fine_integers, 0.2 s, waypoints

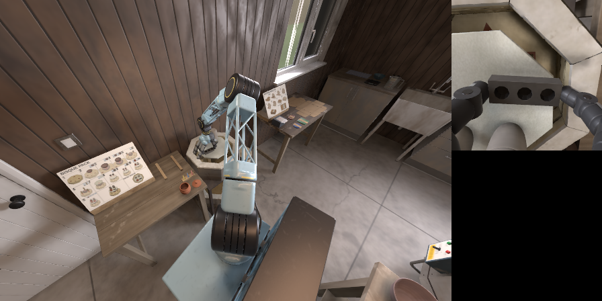R 623 -450 157, 0 0 -100, 32 95 0, 84, tips 0 -57 176, 30 108 170, 0 50 178, -30 106 171. Base. Head -52 46. Camera -11 139 1032, 42 -55 -72, -79 -61 0
62324,-45036,15653,5020,31009,31,8423,0,-5724,17600,3034,10783,17029,0,5029,17838,-3034,10597,17092,0,0,0,-9126,8026

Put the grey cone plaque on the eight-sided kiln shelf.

61339,-50907,14873,4331,31153,-105,6927,0,-5286,17601,3034,11418,16537,0,4479,17812,-3034,10586,17100,1,-1,1,-9120,8026
